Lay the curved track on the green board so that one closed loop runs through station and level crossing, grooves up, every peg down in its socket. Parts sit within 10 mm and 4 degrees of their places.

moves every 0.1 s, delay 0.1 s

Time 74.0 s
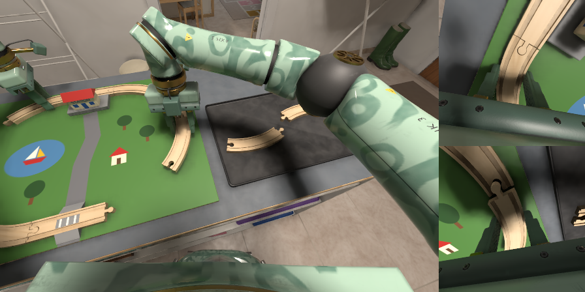C559 R474592321503599486600498508040e541542306 L363596349500600500553500415038e379529280

R501502500
R501503499
R500503499500501500500
R500505500
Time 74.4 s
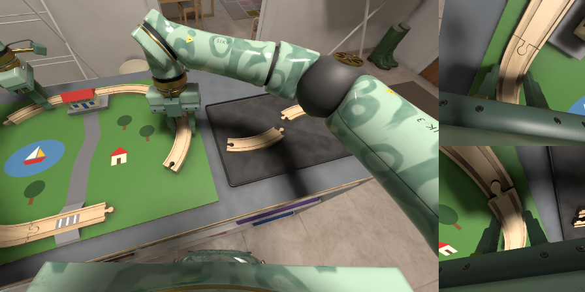C559 R474593321503599486600498508040e541543306 L362596349500600500553500415038e379529280

R500507500
R500507500499500499500
R500506499
R500503499499500499500
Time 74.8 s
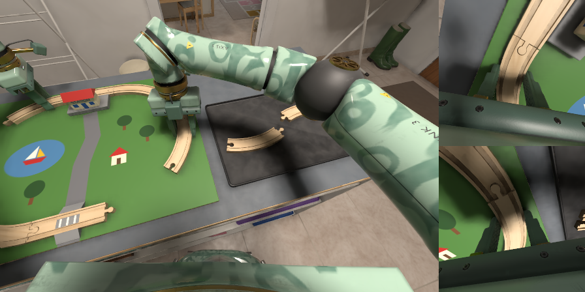C559 R474596321504599485600497507040e540544306 L362596349500600500553500415038e379529280

hold
hold
R500500500500500500516 L500501500500500500517
hold
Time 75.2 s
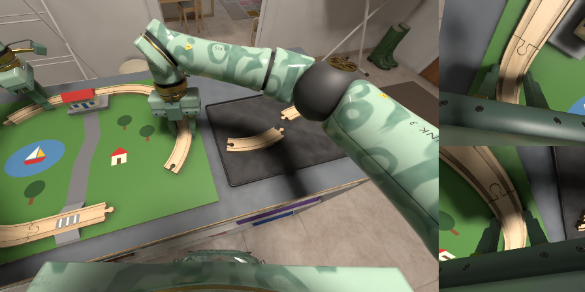C559 R474596321504599484600497507040e540545305 L363596349500600500553500415038e379530280

hold
L500499499501500499500
R500498499 L500497499
R500492499 L500488500
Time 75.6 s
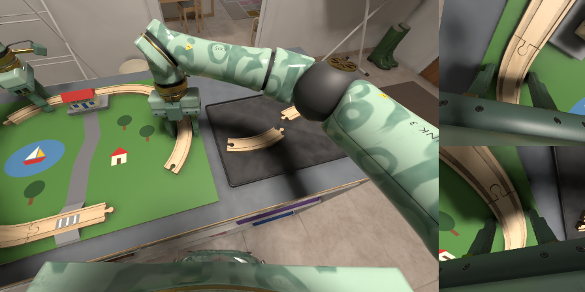C559 R474596321504599484600497507056e540545305 L362596349500600500553500415055e379530279

R501484500 L501476500500501500500
R502471500500502500500 L506459498500507500500
R503461500500504500500 L515449495500515500500e497474492
R511458502501509500500 L533454491500526500500e493477485
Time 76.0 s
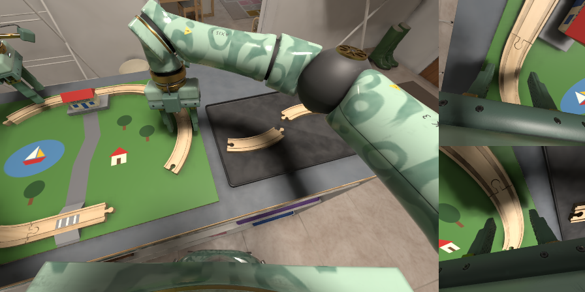C559 R474588321504599484600497505056e541541306 L364584349500600501548501412055e379526278

R521462505502514500500 L550469486500536500500e490484482
R532474508502518500500 L560485484500541500500
R539484510501518500500 L564494483499542500500
R544492511501519500500 L567499483499543500500
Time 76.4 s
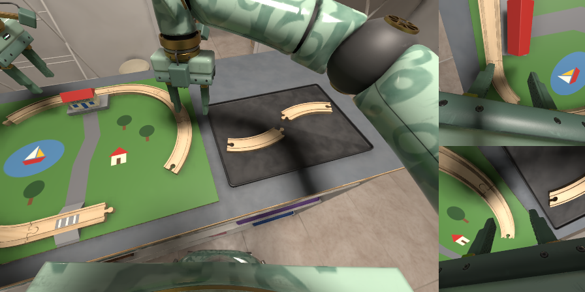C559 R484574324501599486599497484056e549533308 L384573344500600501499501400055e376518272

R544497511502518499500e542507500 L566500483499542499500
R545499511502518499500 L566500482499542499500
R544500511502518499500 L566500482500543499500
R545500511501519499500 L567500482500543499500
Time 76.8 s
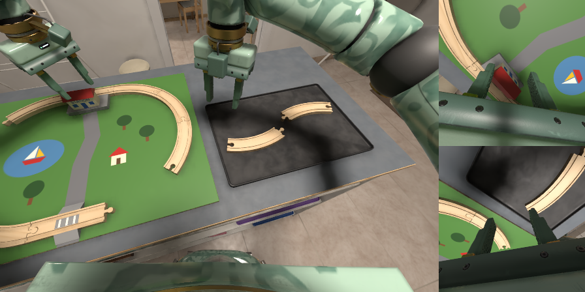C559 R505573330497599490590498456056e571535308 L414573337500600501436501423055e377518274

R545500511501518499500 L567500482499543500500
R544499512502518499500 L566500483499542500500
R545500512502518498500 L566500482500543499500
R544500511501518498500 L565500482500542499500
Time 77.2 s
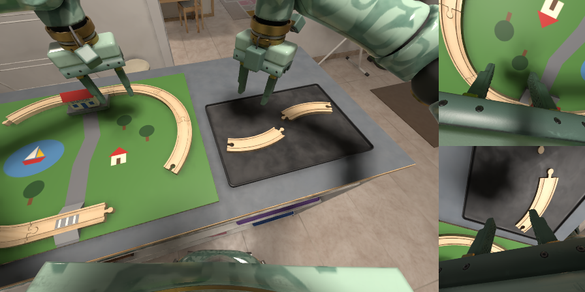C559 R523573335496600493575499434056e586536304 L441573330500600501404500473055e385516283

R545499511501519498500 L566500482500542499500
R545499511502519498500 L566500483499542500500
R545499511502518498500e526503486 L566500482500542500500
R545499511502518498500 L565499482500542499500
